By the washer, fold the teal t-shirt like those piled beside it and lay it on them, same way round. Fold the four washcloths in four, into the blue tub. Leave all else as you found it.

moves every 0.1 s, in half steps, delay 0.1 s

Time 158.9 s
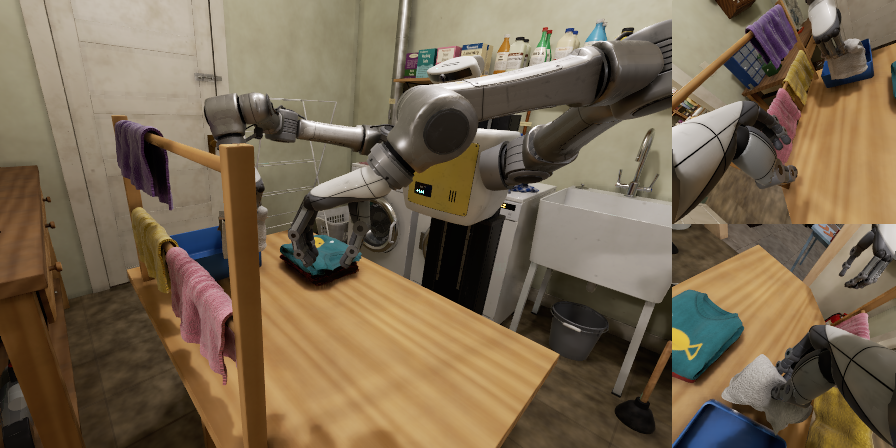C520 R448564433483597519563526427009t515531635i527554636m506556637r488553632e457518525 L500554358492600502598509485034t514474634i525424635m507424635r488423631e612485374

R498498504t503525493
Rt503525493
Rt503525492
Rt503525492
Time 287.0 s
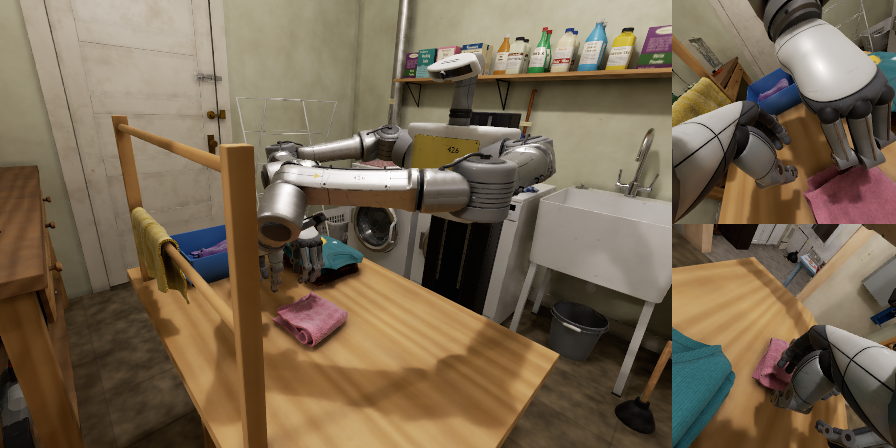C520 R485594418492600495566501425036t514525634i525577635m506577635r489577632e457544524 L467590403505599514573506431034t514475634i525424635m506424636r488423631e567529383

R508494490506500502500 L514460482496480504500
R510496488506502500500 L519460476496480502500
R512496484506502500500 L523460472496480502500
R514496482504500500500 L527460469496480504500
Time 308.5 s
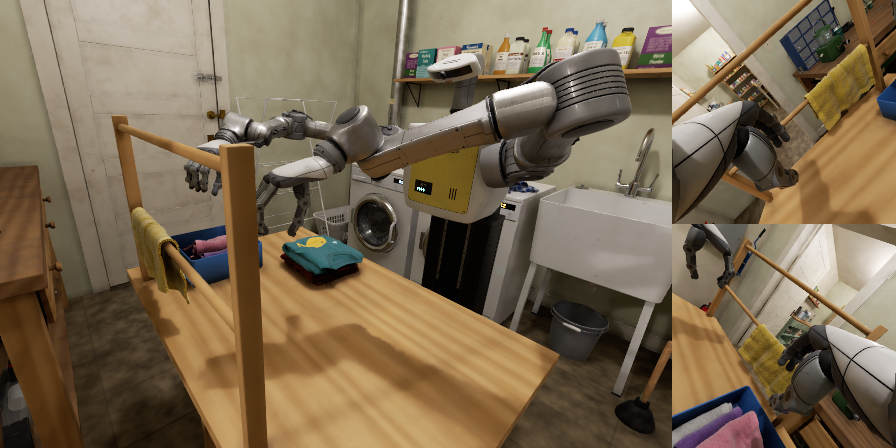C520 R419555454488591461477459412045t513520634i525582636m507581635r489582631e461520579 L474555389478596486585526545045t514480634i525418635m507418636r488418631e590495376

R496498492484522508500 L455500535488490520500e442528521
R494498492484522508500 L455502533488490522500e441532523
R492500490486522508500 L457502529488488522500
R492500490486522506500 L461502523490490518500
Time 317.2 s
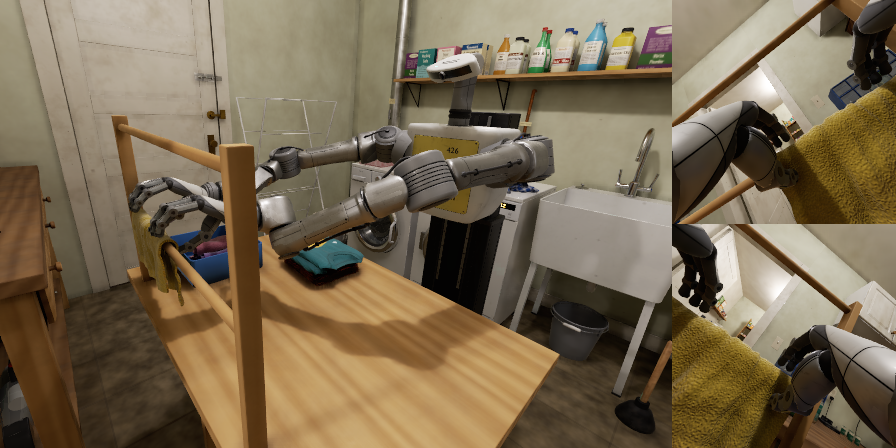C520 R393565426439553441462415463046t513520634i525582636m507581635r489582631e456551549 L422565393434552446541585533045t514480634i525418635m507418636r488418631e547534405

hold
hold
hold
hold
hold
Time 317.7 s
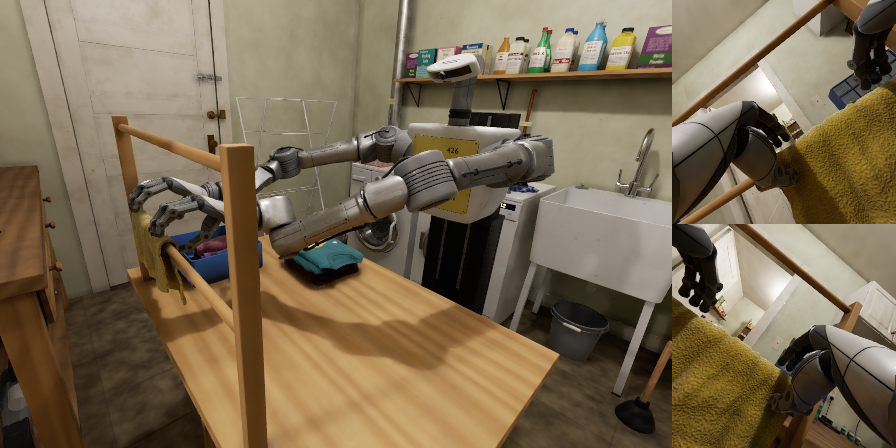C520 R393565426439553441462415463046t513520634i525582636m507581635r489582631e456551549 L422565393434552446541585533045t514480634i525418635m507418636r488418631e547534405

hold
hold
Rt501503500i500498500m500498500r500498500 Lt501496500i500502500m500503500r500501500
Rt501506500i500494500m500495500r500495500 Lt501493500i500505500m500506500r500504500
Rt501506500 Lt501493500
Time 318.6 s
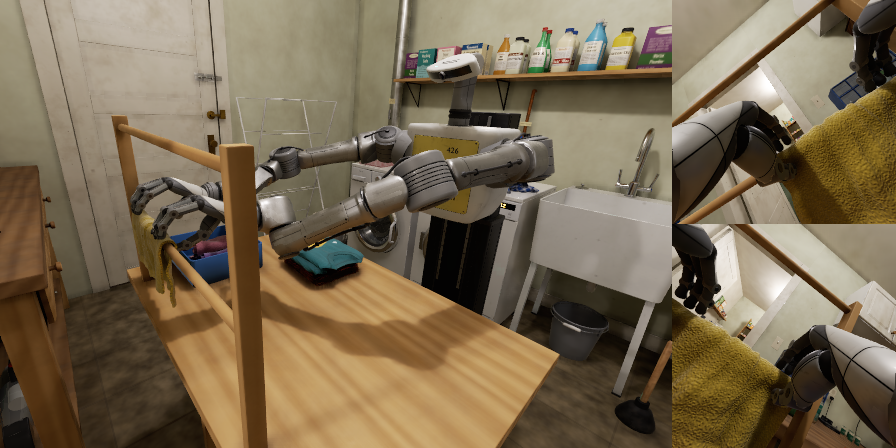C520 R393565426439553441462415463029t515528634i525572636m507574635r489574631e456551549 L422565393434552446541585533028t515471635i525426635m506428636r488424631e547534405

Rt501505500i500494500m500495500r500495500 Lt501495500i500505500m500506500r500504500
Rt501505500i500494500m500495500r500495500 Lt501494499i500505500m500506499r500504500
Rt501505500i500493500m500495500r500495500 Lt501493499i500505500m500507499r500504500
Rt501506500i500492499m500495500r500495500 Lt501497499i500505500m500507499r500504500
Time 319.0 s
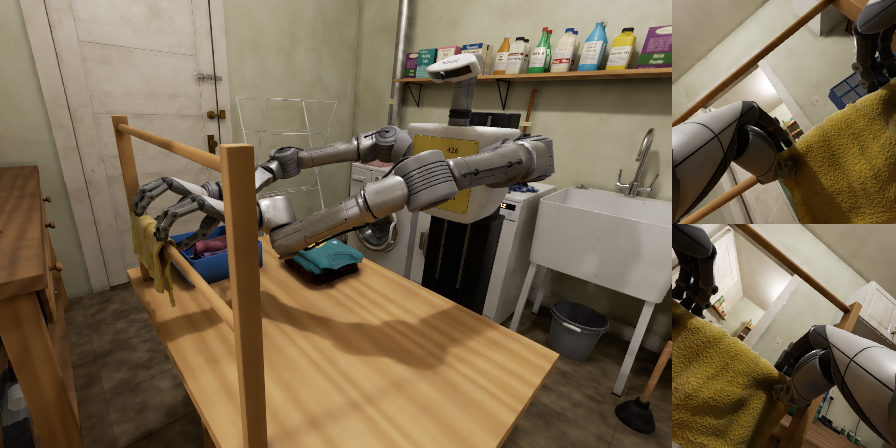C520 R393565426439553441462415463020t515532635i525568636m507568636r489568631e456551549 L422565393434553446541585533021t515469635i525432635m507433636r488429631e547534405

R502498500t501508500i499496499m500494500r500495500 Li500505500m500504499r500504500
Rt501504499m500493499r500495500 Li500506500m500502499r500504500
Rm500492499r500494500 Li500507499r500504500
Rt502511497i499493498m499496498r500492499 Li500508499r500504500
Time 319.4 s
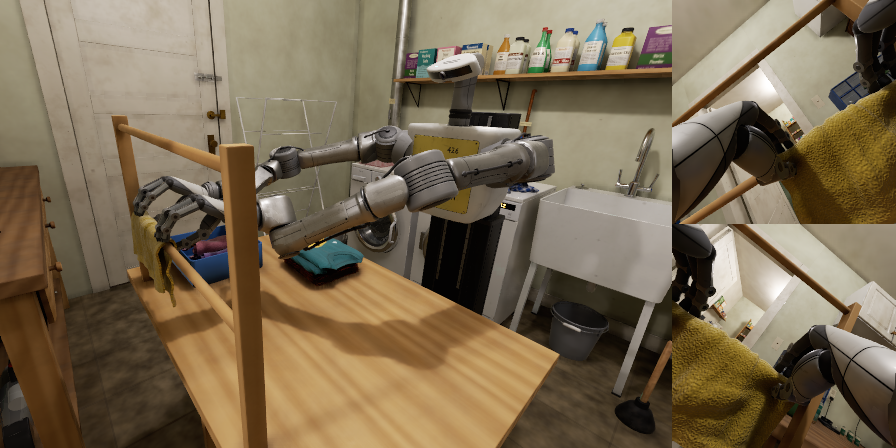C520 R393565426439553441462415463019t515531636i525566636m507565637r489564632e456551549 L422565393434552446540585533020t515470635i526435637m507434637r488435631e547534406

Rt502516497i499491498m499496498r500493499 Lt501493498i499505498m500504498r500506500
R502502500t503520495i499490497m499495497r500496498 Lt501488497i498507497m500506498r500507500
Rt503520495r500495498 Lt502484496i498510496m499507497r500506500
Rt502520495 Lt502484497
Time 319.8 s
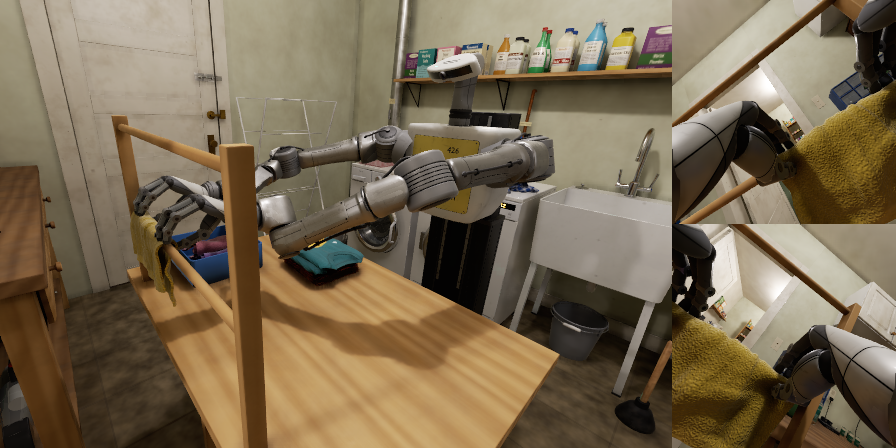C520 R393565426439553441462415463017t515532636i525565636m506565636r489563633e456551549 L422565393434552446540585533019t515470635i525436636m507435636r488439632e547534406

Rt502520495r500496498 Lt502484496
Rt502520495 Lt502484496m500506498
Rt502519495 L502502500t502484496
Rt502519495r500497499 Lt502484496
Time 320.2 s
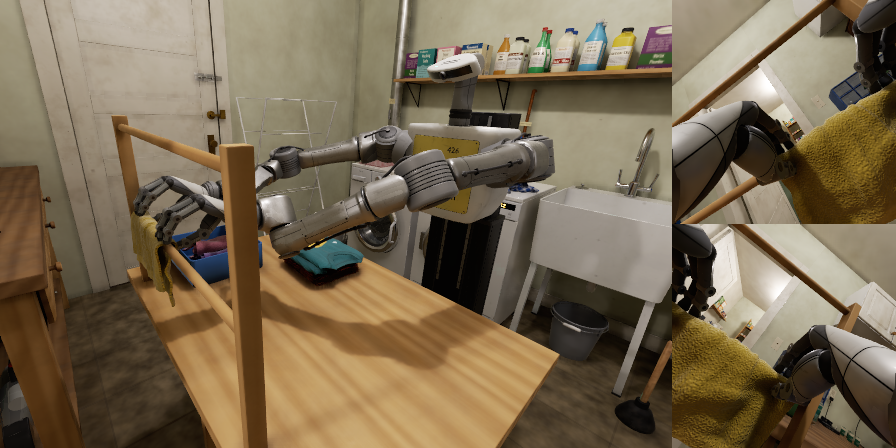C520 R393565426439553441462415463017t515532636i525565636m506565636r489563632e456551549 L422565393434552446540585533018t515470635i526436636m507435636r488439633e547534406

Rt502519495 Lt502484496
Rt502519495 Lt502484496
Rt502519495 Lt502484496
Rt502519495 Lt502484496
Rt502519495 Lt502484496
Rt502519495 Lt502484496
Rt502519495 Lt502484496
Rt502519495 Lt502484496
Rt502519495 Lt502484496
R502500500t502519495 Lt502484496
R504500500t502519495 L504500502t502484496
R504498502t502519495 Lt502484496
R506498502t502519495 L506498504t502484496
R506498502t502518495 Lt502484496
R504498500t502516495r500497499 L506498504t501485496
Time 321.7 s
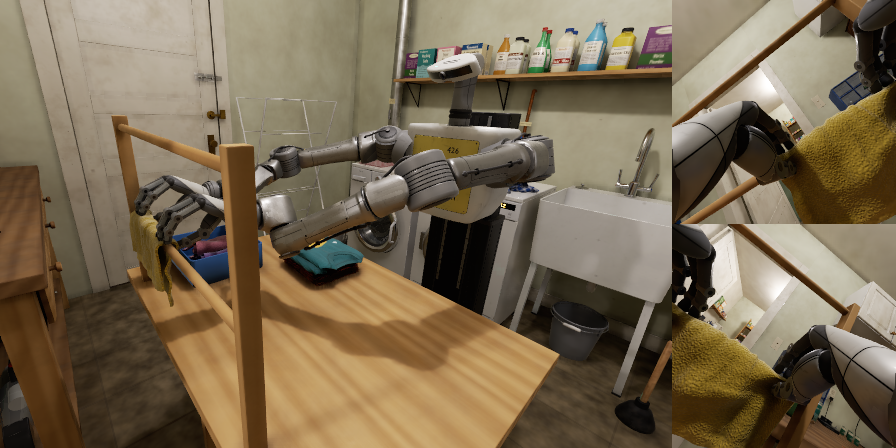C520 R393564427439553441462415463013t516535635i525564636m506565636r489562632e456550550 L422564393434552446540585533017t515469635i526436636m507435636r488439633e547534405

R502498498t501513496 L504500500t501489497r501503499
R502498498t501511496 L502500498t500492498r500502499
R504498500t501511496 L504498498t500492498r500502499
R504498500t501511496i499494498 L504498500t500492498m500504499
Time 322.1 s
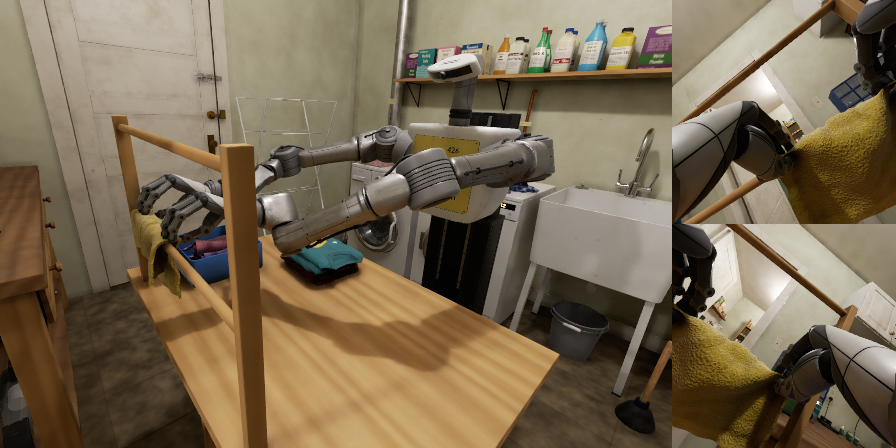C520 R394564427439553441462415463005t517541634i525561635m506563635r489560631e456550550 L423564394434552446540585533006t517461633i525440635m506438635r489443631e548533405

R504496500t501510497 L504496500t500492498i499506499
R506496502t501510497 L506494500t500492497
R506494502t501510497 L506494500t500492497i499507498m500505498
R506494502t501510497 L506496502t500491497
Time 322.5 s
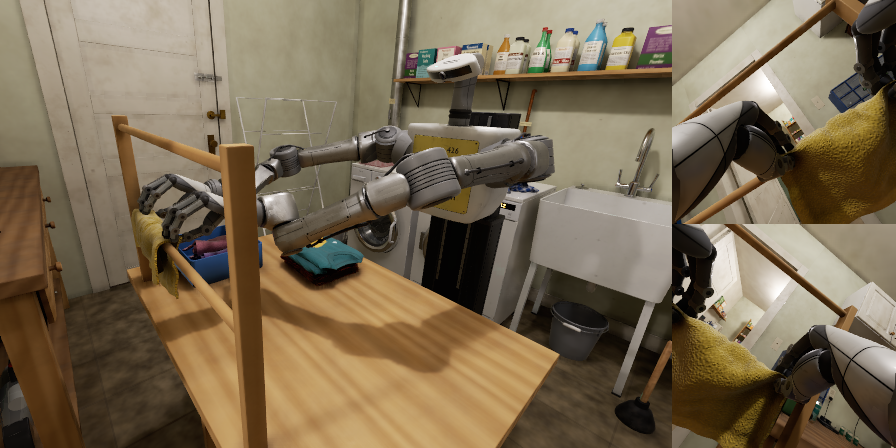C520 R394564428439553441462415463004t517542634i525561635m506563635r489560631e456550551 L424563394434553446541585533004t517461633i525442635m507439635r488444631e548532404

R506494502t501509497m500497499 L506494502t500491498
R506494502t501509497 L506494502t500491498
R506494502t501509497 L506494502t500492498
R506494502t501509497 L506494504t500491498i498507498m500504499
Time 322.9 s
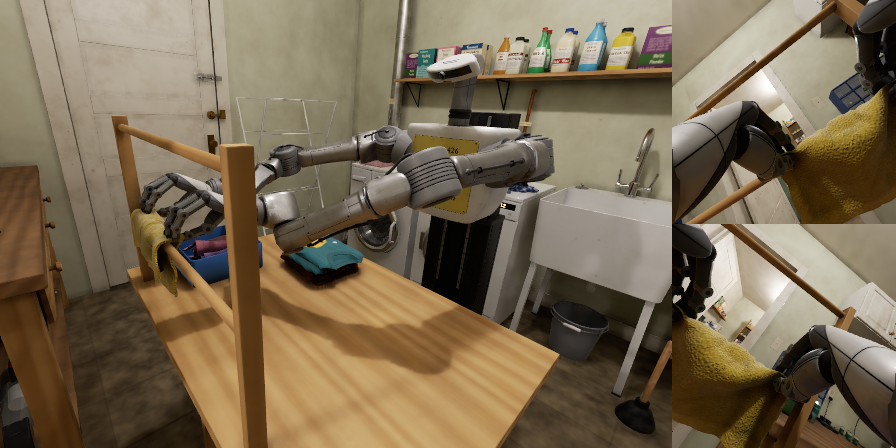C520 R395563428439553441462415463003t517542634i525561635m506562635r489560631e456549552 L424563395434553446541585533003t517460633i525442635m507440635r488444631e548532404

R508494502t501509497 L506494504t500491498
R508494502t501509497 L506496504t500491498e496496506
R506494502t501509497 L508496502t501490497i499508497m499505498
R506494502t501509497 L508494502t501490497i499509497
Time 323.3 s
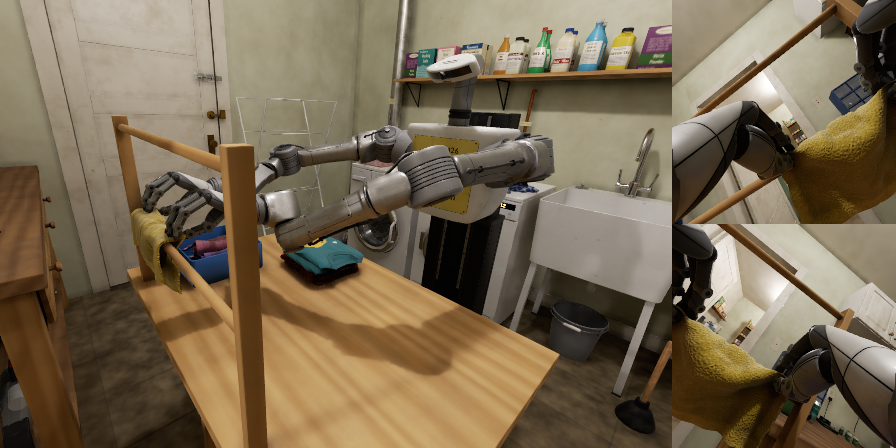C520 R396562429439553441462415463003t517542634i525561635m506562635r489560631e456549553 L424562395434552446540585533002t517460634i525442636m507441636r488444631e549531403

R506494502t501509497 L506494502t501490497
R506494502t501509497 L506496502t501490496
Rt501509497 Lt501489496m500505498
R504496502t501509497 Lt501489496
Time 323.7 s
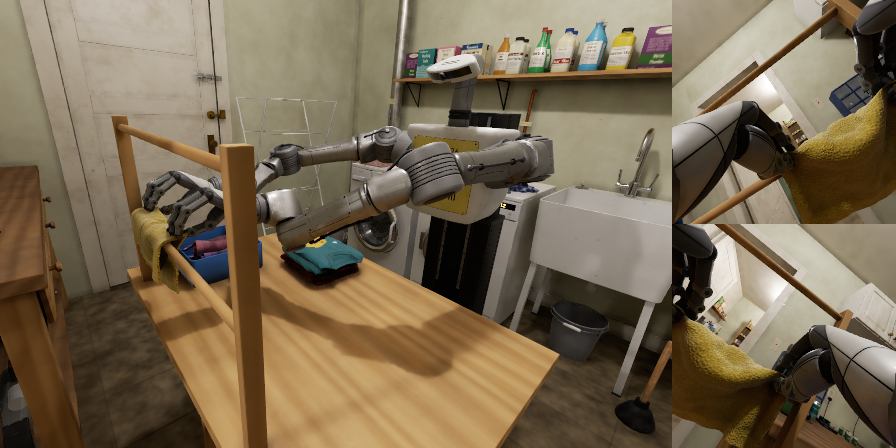C520 R396562429439553441462415463003t517542634i525561635m506562635r489560631e456549553 L425562396434552446540585533002t517460634i525443636m506441636r488444631e549530403

Rt501509497 L504498500t501489497
Rt501509497 Lt501489497
Rt501509497 Lt501489497
Rt501509497 Lt501489496
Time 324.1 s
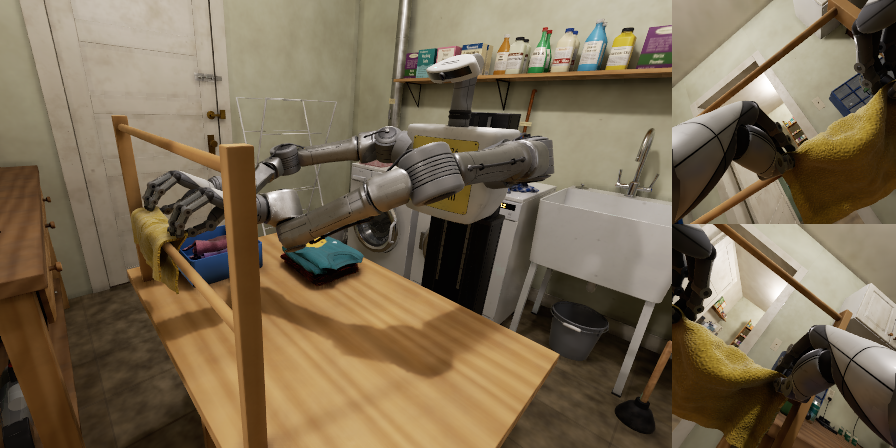C520 R396562429439553441462415463003t517542634i525561635m506562635r489560631e456549554 L425562396434552446540585533002t517460634i525443636m506442636r488444631e549530403

Rt501509497 L504496500t501489496
Rt501509497 L506496500t501489496
Rt501509497 Lt501489497
Rt501509497 Lt501489497
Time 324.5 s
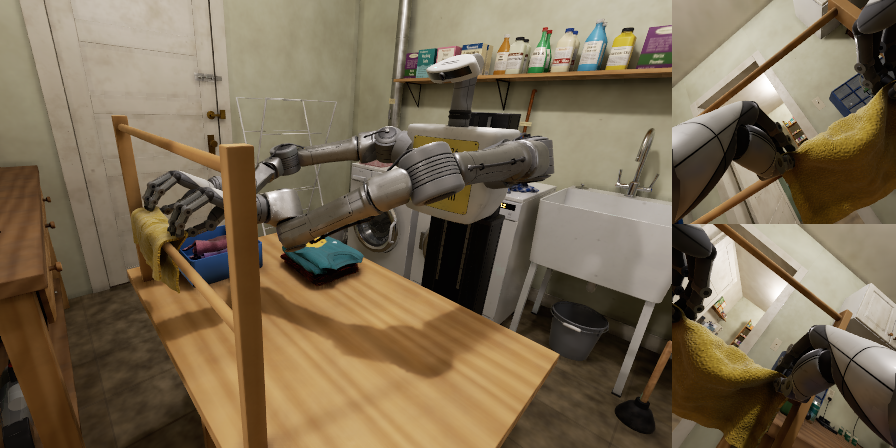C520 R396562429439553441462415463003t517542634i525561635m506562635r489560631e456549554 L425562396434552446541585533002t517460634i525443636m506442636r488444631e549530403

Rt501509497 Lt501489497
Rt501509497 Lt501489496
Rt501509497 Lt501489496
R506492502t501515495i499491497m500496498r500499500 L506492504t502484494i497511496m500506497
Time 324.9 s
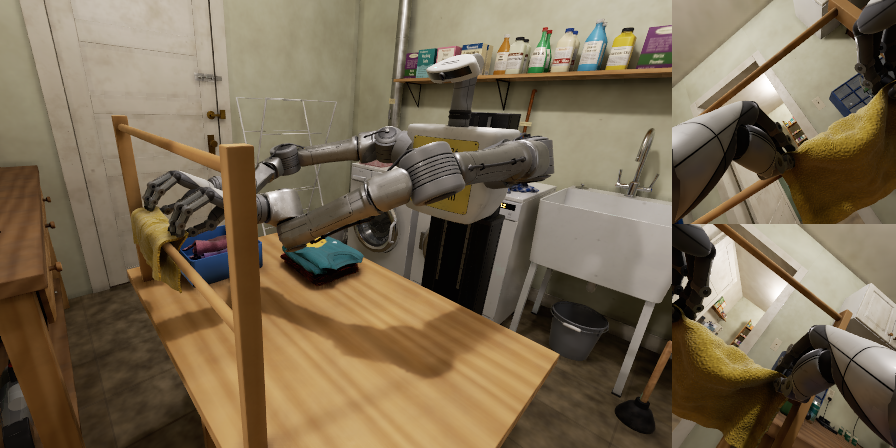C520 R396562429439553441462415463003t517542634i525561635m506562635r489560631e456549554 L426562396434552446541585533002t517460634i525443636m506442636r488444631e549530403

R512482508t502517493i498489496m500495497r500498499 L512482508502500498500t502481493i497512495m500507497r500501500
R518474514502502498500t502518493m500495498e498476512 L518474512t502480493i497512495
R520470516t502517493m500495498e498472514 L522472514502500498500t502480493i498512495
R520470518502500498500t502517493e498476514 L524472517502500498500t502480493r500501500
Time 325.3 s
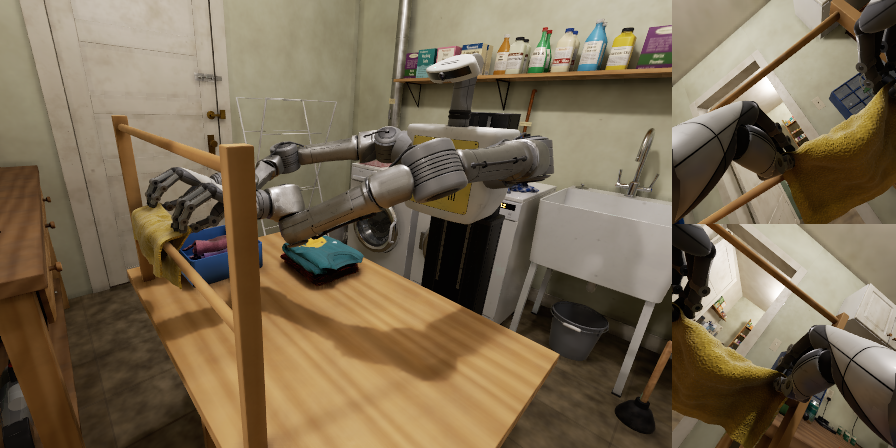C520 R398558431439554442461416463002t517543633i524561635m506562635r489558630e456544557 L428558398435554447541584534001t517460634i525443636m507442636r488445631e550526401

R522474518t502517493e500476520 L524474517502500498500t502480493
R524474521502500498500t502517493e500478518 L524474519502500498500t502480493
R526476521504500496500t502517493 L528474521502500496500t502480493i497513495r500501500
R530480523504500496500t502517493 L532480521504500496500t502480492
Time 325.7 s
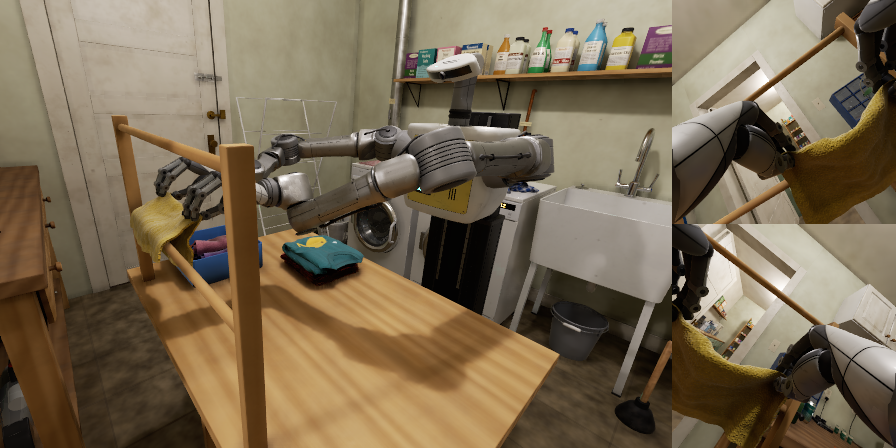C520 R403553436440556443459417462002t517543633i524561635m507562635r489558630e456539562 L432553402436556448543583535000t517459634i526443636m507442636r488446631e553521398

R533484525504500496500t502517493 L534486523504500496500t502480492i496513495m499508496
R539488525506500494500t502517493 L539488523504500494500t502480492r500501500e512482488
R545490527508498492500t502517493 L549490525506502492500t502480492e516478484
R553490525508498492500t502517493 L557490523508502490500t502480493e524474479
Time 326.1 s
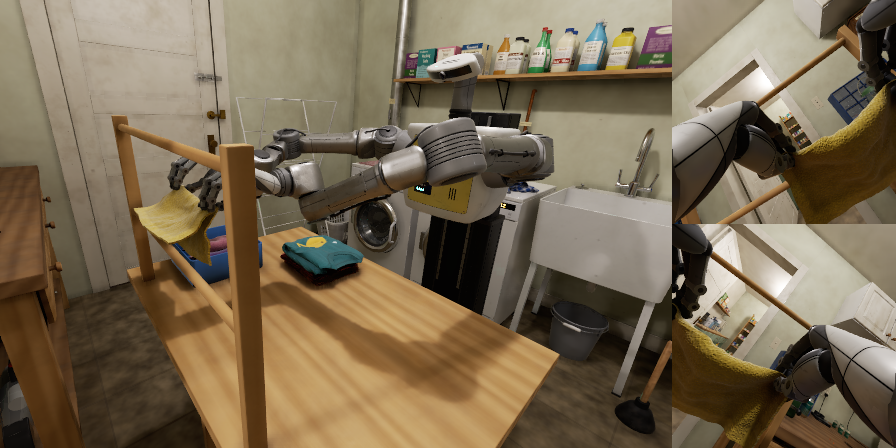C520 R410551441442560445456420458002t517543634i524561635m506561635r489558630e457533568 L440551407438560450546580538000t517460634i525444636m507442636r488447631e556516394

R558490521510498492500t502517493 L560492519508500490500t502480493r500501500e527480477
R554492511510500490500t502517493 L556494509508500490500t502480493e526480479
R546494501510500490500t502518493 L546496499508502490500t502480493i497513495e529484477
R538498489508498492500t502518493 L540498485508500490500t502479492r500501499
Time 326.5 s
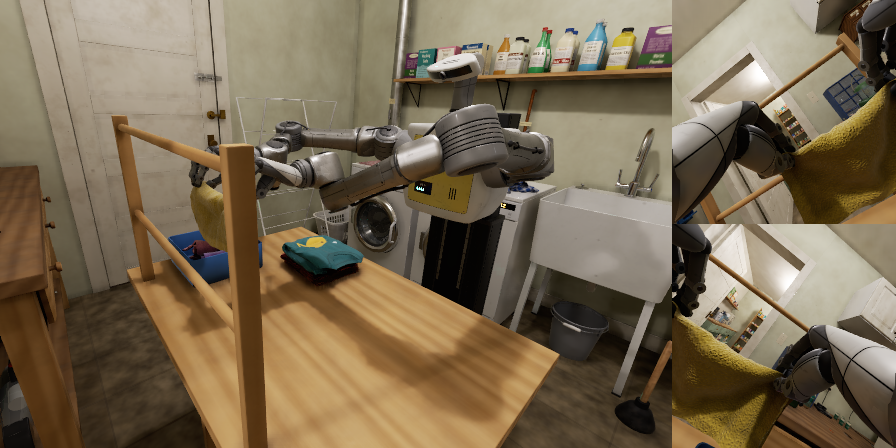C520 R421550445447567448451426453002t517543634i524560635m506561635r489558630e457528571 L452550410441567454552574542000t517460634i525444636m507442636r489448631e563511389

R534496479506498494500t502518493 L537500477506500490500t502479492
R535500471506500494500t502518493e491492466 L535500469506500492500t502479492
R539500465506500494500t502518493e491490456 L539500463506500494500t502479492
R543502459506500494500t502518493 L543502457504500494500t502479492
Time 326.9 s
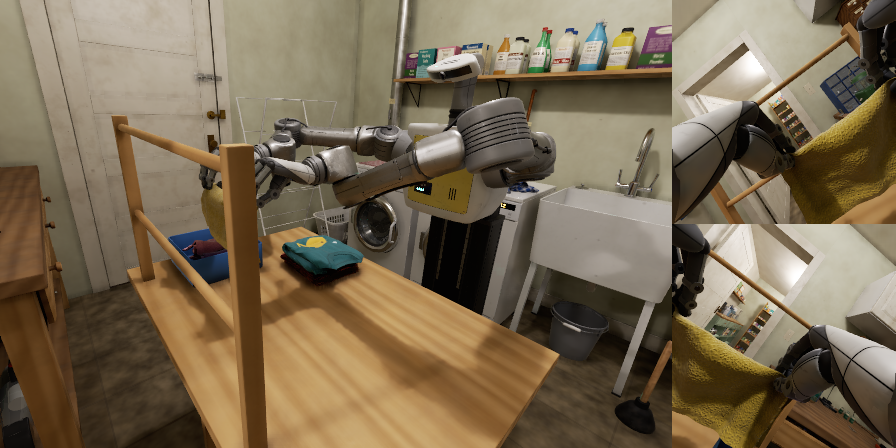C520 R427550441451572451449430450002t517543634i524560635m506561635r489558630e456526567 L458550406445572457557569544000t517460634i525444636m507443636r489449630e568510385

R545504455506498494500t502518493 L545506455504502494500t502479492e549492469
R547506451506498494500t502518493i499489496m500495498 L547508453506502494500t502479492e553492469
R549506451506500496500t502518493 L549506449506500494500t502479492i497513495e555496469
R551506451506500496500t502518493 L549508449504500494500t502479492e555500471
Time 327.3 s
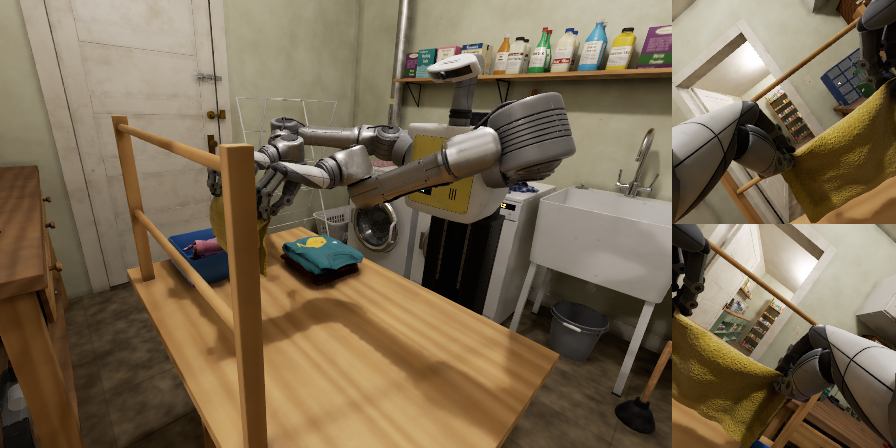C520 R436552431454576454446435446002t517542634i524560635m507561635r489558630e454526556 L467552396448576460560565546000t517460634i525444636m507443636r489449630e579508378

R549506449506498494500t502518493 L547508449504500494500t502479492m499508497e557498473
R547510451506498494500t502518493 L545508451504500492500t502479492e557498475
R545508455506500496500t502518493 L543508455506500492500t502478492e552498479
R541508457504500496500t502518493 L541508457t502478492i497513495e550500481
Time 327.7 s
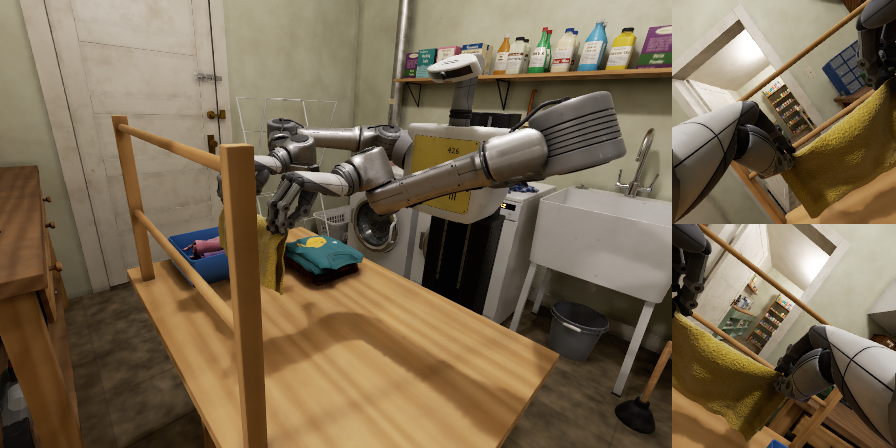C520 R447554419458580457444440443002t517543634i525560635m507561635r489558630e454526538 L478554384452580463564560548000t517460635i525445636m506443636r489449630e594507370

R537506459504500496500t502518493 L539510457504500496500t502478492e546502485
R535508459t502518493 L537508459t502477491m500508496e544502487
R535508461502500498500t502518493 L533508461502500496500t503477491
R533508461502500496500t502518493 L531508461502500496500t503477491
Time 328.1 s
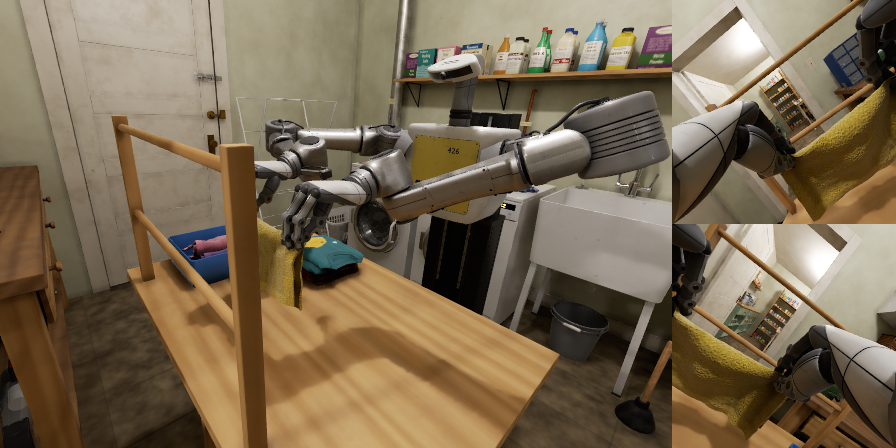C520 R455557410460582460442443441002t517542634i525560635m507561635r489558630e456528527 L486557375454582466565557550000t517461635i525445636m507444636r489449630e605507367

R531508461t502518493 L529510461502500496500t503477491
R529510463502500498500t502518493 L529510461502500496500t503477491
R527510465504500498500t502518493e515502454 L527510463502500496500t503477491e528502495
R525508465t502518493e515500456 L525510465502500498500t503477491e528500495
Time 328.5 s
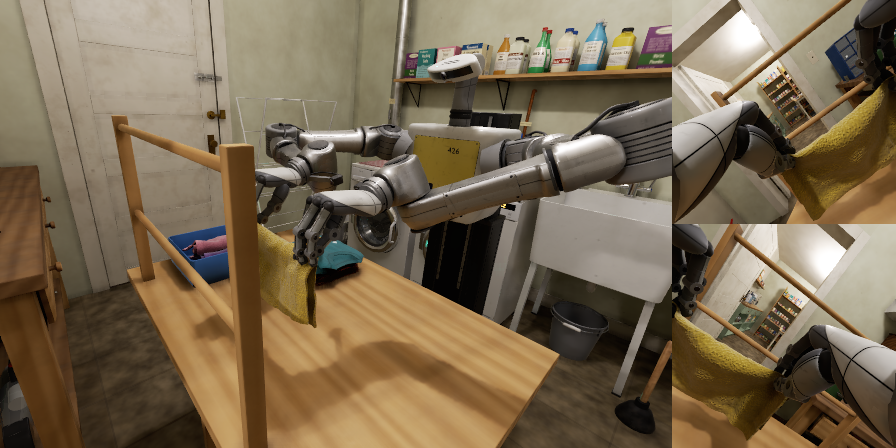C520 R460559402462584461441445441002t517542634i525560635m507561635r489558630e458529519 L491559367456584467567555551000t517461635i525445636m507444636r489449630e611508366

R523508466502498498500t502518493e513504458 L523508466502500498500t503477491
R521510470t502518493e513510462 L521508470502500498500t503477491
R519508472502500498500t502518493e515510464 L519508470502500498500t503477491
R519508472t502518493e515504462 L517508472502500498500t503477491
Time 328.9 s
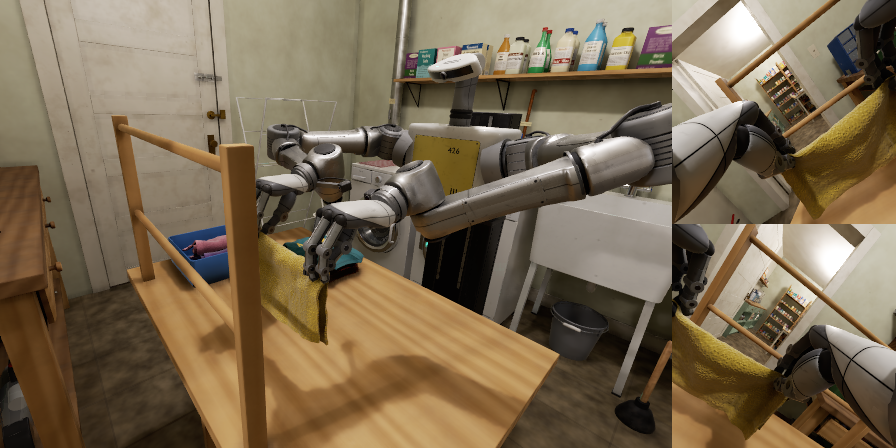C520 R465562394463585463440448439002t517542634i525560635m507561635r489558630e461530508 L496562358458585468568553552000t517461635i525445636m507444636r489449630e618508365

R517508474502500498500t502518493 L517508474502500498500t503477491
R516506478t502518493 L517506476502500498500t503477491
R514504480500500498500t502518493 L514504478t503477491
R510504486500500498500t502518493 L510504486500500498500t503477491
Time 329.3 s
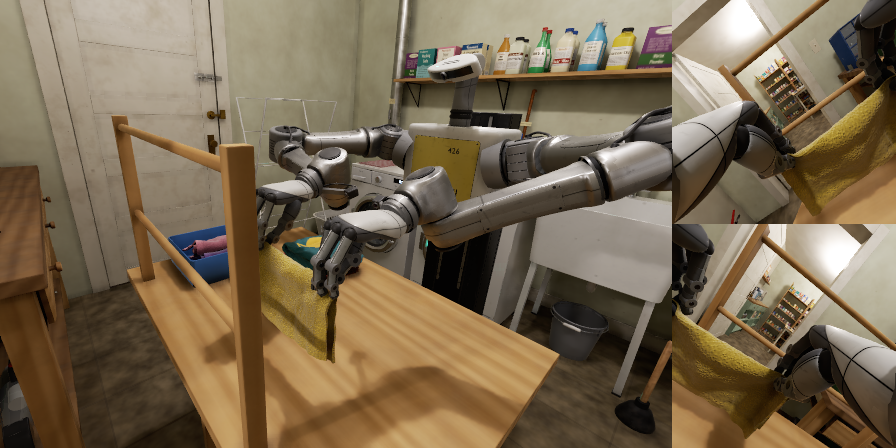C520 R468563388464586464440449438002t517542634i525559635m507561635r489558630e463530504 L499564353459586470568551552000t517461635i525445636m507444636r489449630e622509364

Rt502518493 Lt503477491
Rt502518493 Lt503477491
R500496504t502518493 L500496504t503477491
Rt502518493 Lt503477491
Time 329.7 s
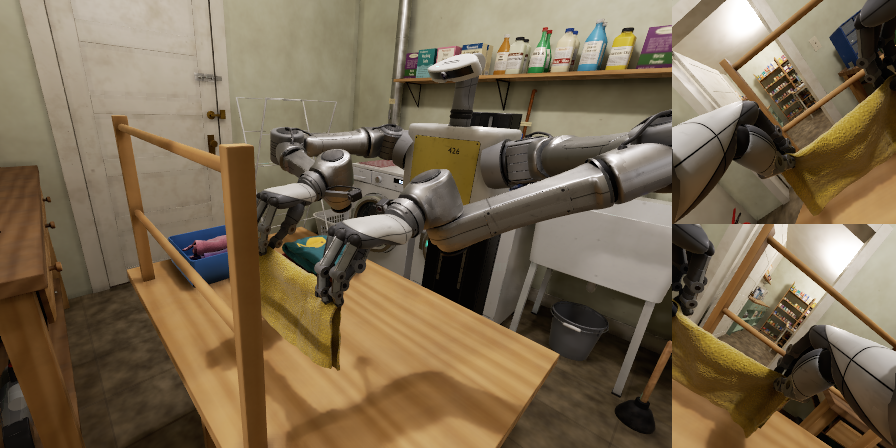C520 R470564386465587464439450438002t517542634i525559635m507561635r489558630e465531501 L500565351460586470569550552000t517461635i525445636m507444636r489449630e623510364

Rt502518493 Lt503477491
Rt502518493 L500498504t503477491
R498500504t502518493 L498498506t503477491
Rt502518493 L496498506t503477491
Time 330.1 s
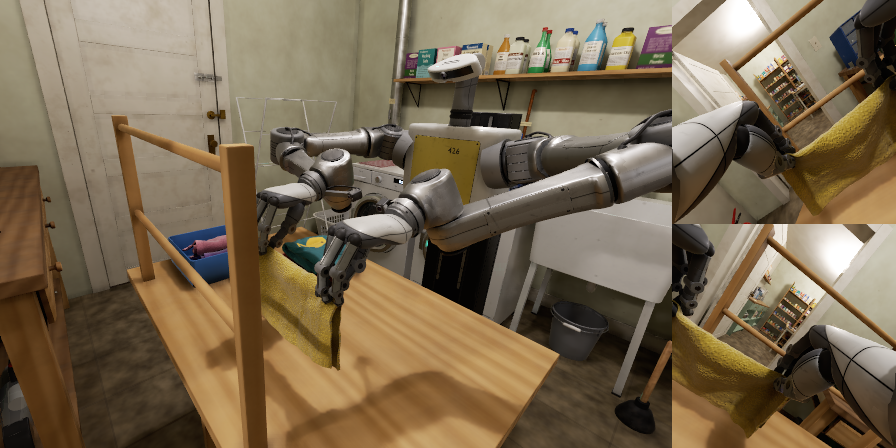C520 R470564386465587464439450438002t517542634i525559635m507561635r489558630e465531501 L500565351460586470569550552000t517461635i525445636m507444636r489449630e623510364

R498498506t502518493 Lt503477491
Rt502518493 Lt503477491
Rt502518493 Lt503477491
Rt502518493 Lt503477491
Rt502518493 Lt503477491
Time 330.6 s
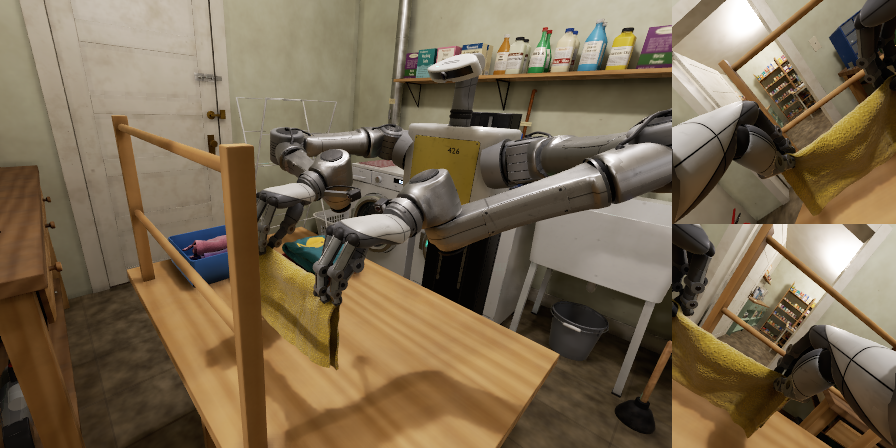C520 R469564386465587464439450438002t517542634i525559635m507561635r489558630e464531502 L500565351460586470569550552000t517461635i525445636m507444636r489449630e622510364

Rt502518493 Lt503477491
Rt502518493 Lt503477491
Rt502518493 Lt503477491
Rt502518493 Lt503477491
R500502502t502518493 L500500502t503477491
R496514496t502518493 L496514498t503477491
R492528492t502518493 L492526494t503477491
R490536492498500502500t502518493 L492534490498500502500t503477491
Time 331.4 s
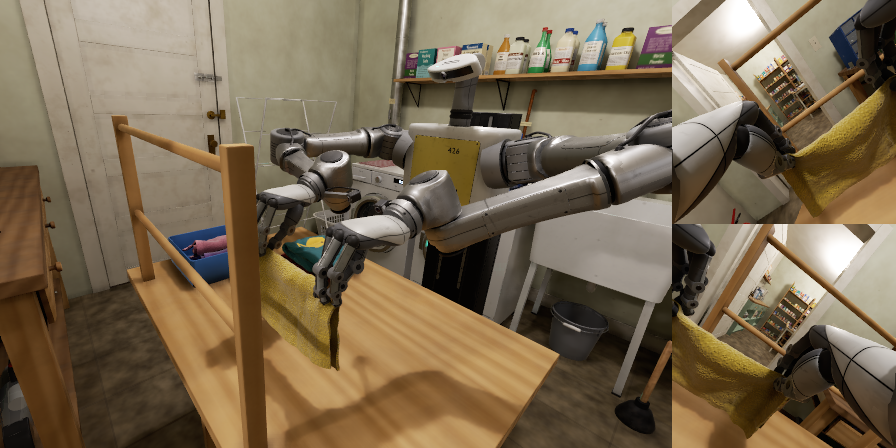C520 R469566386465587464439450438002t517542634i525559635m507561635r489558630e465533501 L499567350460586470569550552000t517461635i525445636m507444636r489449630e621512364

R492538494t502518493e504526494 L494538492t503477491e484530496
R496538496498500502500t502518493e506524494 L496540494498500502500t503477491e484528498
R498538500498500502500t502518493e506528494 L498538496498500502500t503477491
R498538502498500502500t502518493e506530494 L500538500498500504500t503477491
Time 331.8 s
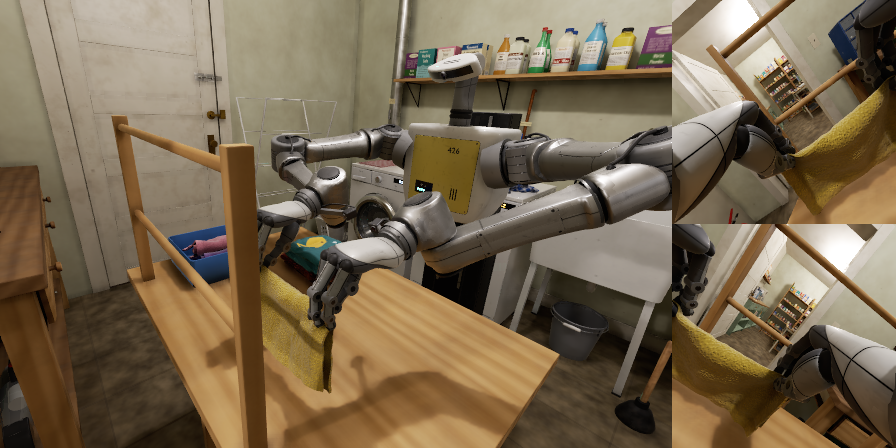C520 R467574384464586464440449439002t517542634i525559635m507561635r489558630e466537500 L498574348459586469568551552000t517461635i525445636m507444636r489449630e620516363

R504536504496500502500t502518493e504528500 L504536506t503477491
R514536514496500502500t502518493 L516534514498500504500t503477491
R525530525496500504500t502518493 L526528523496500504500t503477491
R535528535496500504500t502518493 L535528533496500504500t503477491
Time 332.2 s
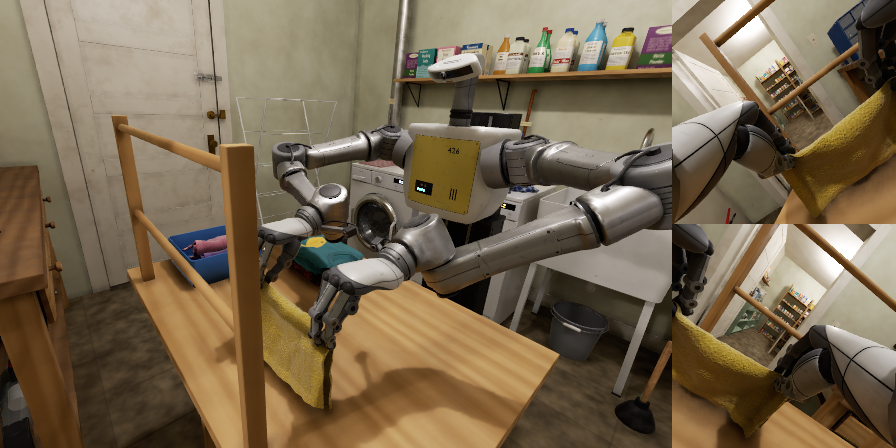C520 R468582384463585462441447440002t517542634i525560635m507561635r489558630e466543500 L499583349457584468567554551000t517461635i525445636m507444636r489449630e620523362

R541528539t502518493 L541528539t503477491
R541530539498500502500t502518493e502526508 L541530539498500502500t503477491e520522498
R539530537t502518493e502522506 L537530537t503477491e514520500
R535532535t502518493e504526506 L535532535500500502500t503477491e512522500
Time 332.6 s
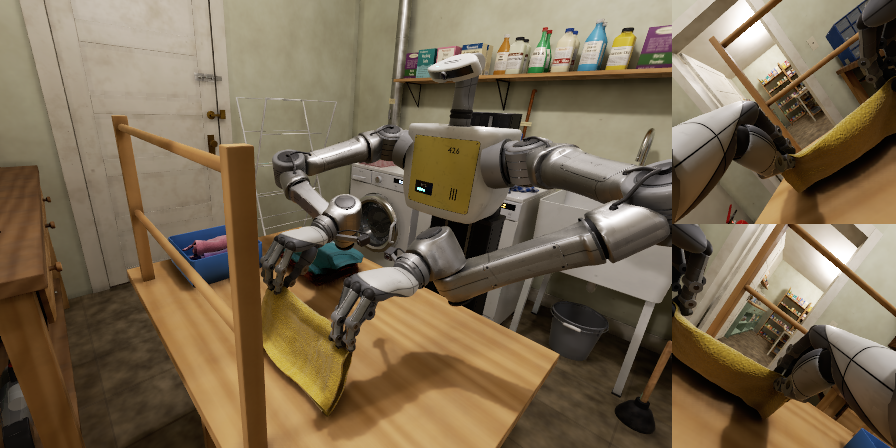C520 R476589391461583460442444441002t517542634i525560635m507561635r489558630e466550503 L507589356455582466566557550000t517461635i525445636m507444636r489449630e625528362

R533532533500500500500t502518493e504526506 L535534535t503477491
R533530533t502518493 L533532533t503477491
R533532533t502518493 L531532533t503477491
R531530531500500500500t502518493 L529530531498500500500t503477491
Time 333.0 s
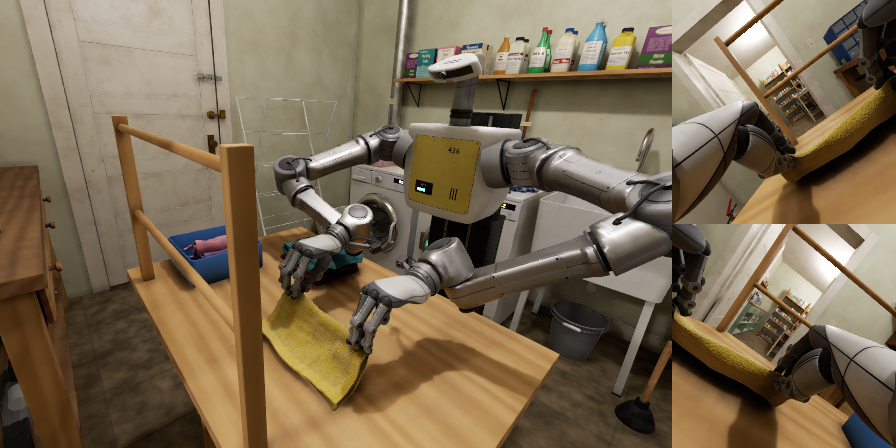C520 R485597399460582459442443442002t517542634i525560635m507561635r489558630e467557505 L516597363454582466565557550000t517461635i525445636m507444636r489449630e630535362

R529530529t502518493 L529528529t503477491
R527528527t502518493e506520500 L527526527t503477491e506516504
R525524525t502518493 L525524525t503477491e502516502
R524518523t502518493 L523520525t503477491e504516502
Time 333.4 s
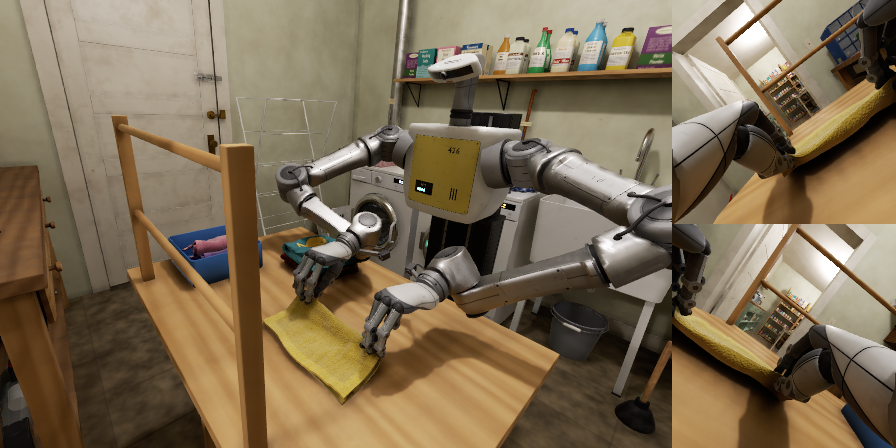C520 R491603405460582459442443442002t517542634i525560635m507561635r489558630e469562506 L522603369454581465565558549000t517461635i525445636m507444636r489449630e632539362

R524518523t502518493 L522518522t503477491e504516502
R522516522t502518493 L520516520t503477491e502514502
R516510518t502518493 L516510516t503477491
R508504510t502518493 L510504510t503477491
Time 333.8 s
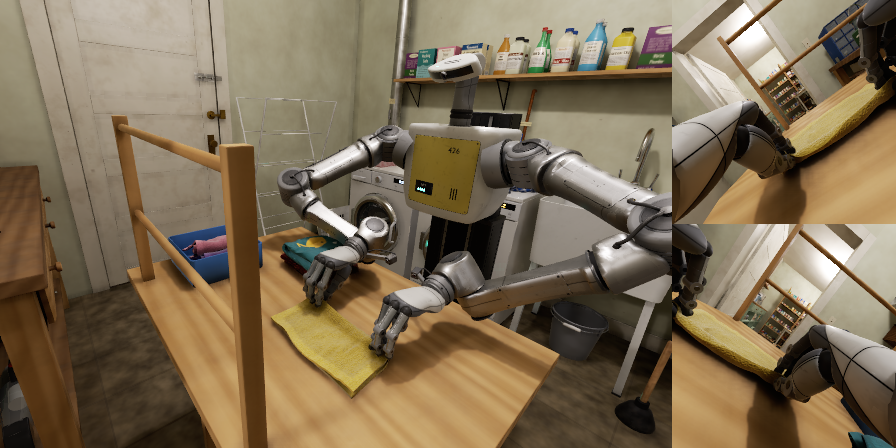C520 R496607408460582459442443442002t517542634i525560635m507561635r489558630e469565506 L526607372454581465565558549000t517461635i525445636m507444636r489449630e633541363

Rt502518493 Lt503477491
Rt502518493 Lt503477491
Rt502518493 Lt503477491
Rt502518493 Lt503477491
Rt502517493i498490496r500501500 L500496502502500498500t502478492m499507497r500499501
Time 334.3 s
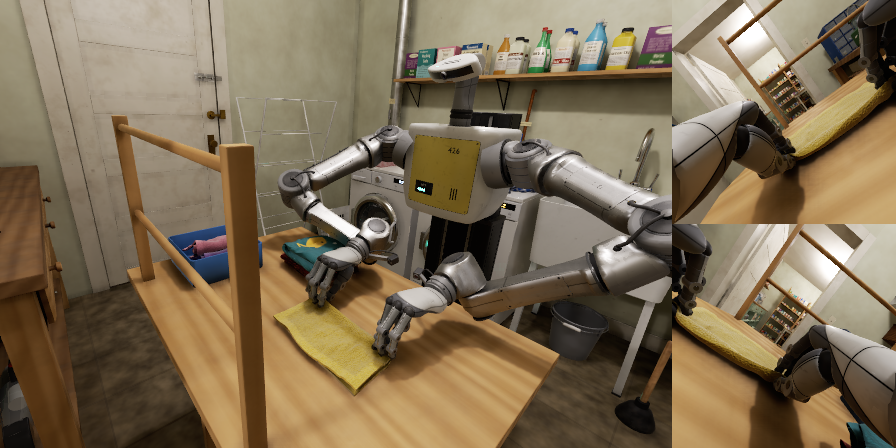C520 R497608409460582459442443442002t517542634i525560635m507561635r489558630e470566506 L527608373454582465565558549000t517461635i525445636m507444636r489449630e634542363

R502496502504500496500t500508496i499498498m500501499r500506501 L502496504504500494500t501488495i499503498m500499498r500492502
R502494504508500492500t498493500i499509500m500509500r500511501 L502494504506500492500t499504499i500488501m500488500r500484501
R504492506510500492500t497485501i500514501m500513501r500510501 L504494504508500490500t498512499i500486499m500482500r500481501
R504492506508500492500t497483501i500514501m500512501r500511500 L504492506508500490500t498515500i500482500m500485500r500488500
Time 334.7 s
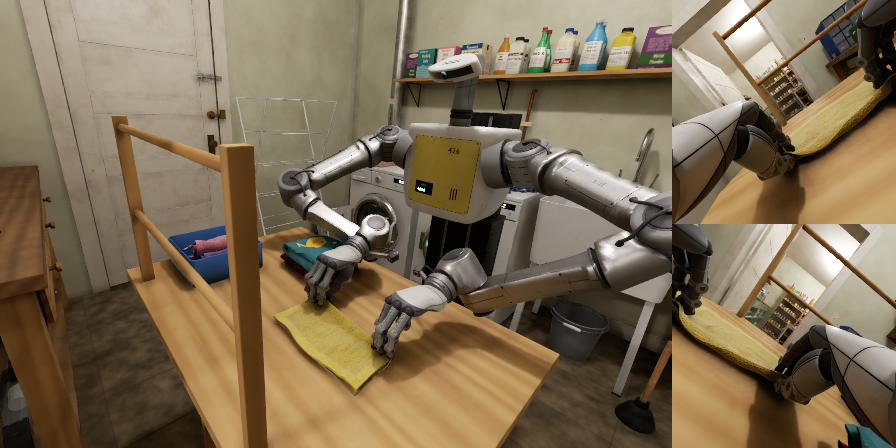C520 R497607410463585463440448439009t517540633i525564635m507566634r489566631e470565506 L528608374457585468567553551007t517461634i525439636m507437635r488438631e634540363

R504494506508500490500t498489501m500506501r500508500 L506494508508500488500t498511500i500487499r500490500
R506496508510500490500t499496500i500502500 L506496508508500488500t499504501i500494500r500495500
R508496508514500488500 L506496508510500486500
R508496508516500484500t500501500e494482498 L508496510512500482500t500499500e490466498
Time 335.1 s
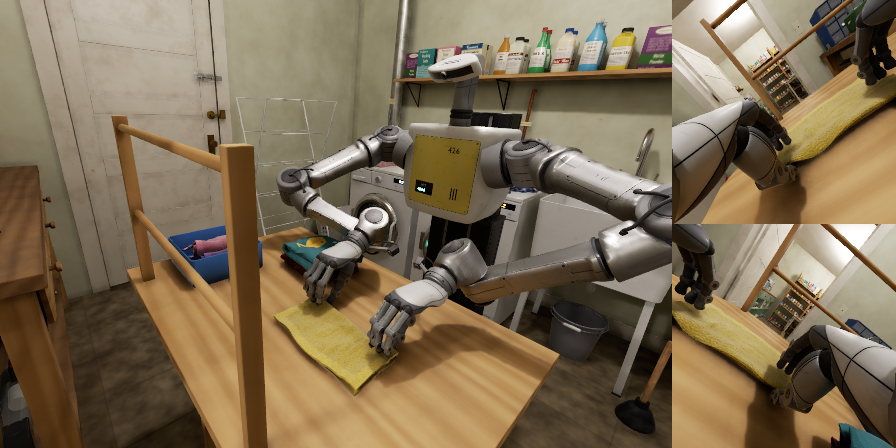C520 R498607411469590469437457436033t514526634i525575636m507575636r489575631e469564507 L529607375465590474572544555033t514475634i525425635m507425635r488425631e634536362

R510496510516500482500e494480498 L510496510514500480500e488460498
R512498512518500482500 L510496512516500478500
R512498512518500482500 L512498514516500478500
R514496512518500482500 L514496514514500480500
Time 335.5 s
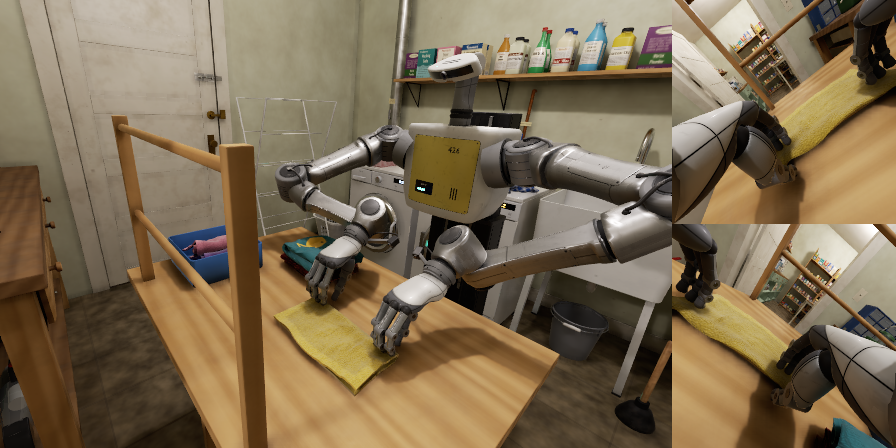C520 R501607413483597483432476431032t515527634i525574636m507575636r489575631e468560506 L532608378481597486577524559032t515473634i525425636m507425635r488425631e633527362

R514496514516500482500 L514494514514500480500
R514492514516500484500 L514490516512500482500
R514484516514500486500e496480494 L514484516510500484500
R514474514512496490500e492474498 L514478512508504486500
